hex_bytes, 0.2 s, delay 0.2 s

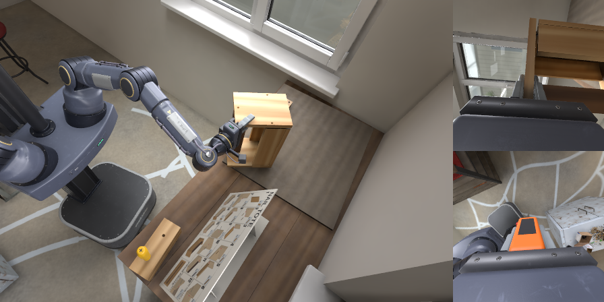R -730 616 88, 0 100 0, -80 0 -60, 42. L 143 659 550, 67 -1 74, 1 100 0, 16. Base. Camera 970, 8 84 53, 100 -9 0

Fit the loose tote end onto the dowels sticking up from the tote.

800800800800800800B54800800800800800800B13800800800
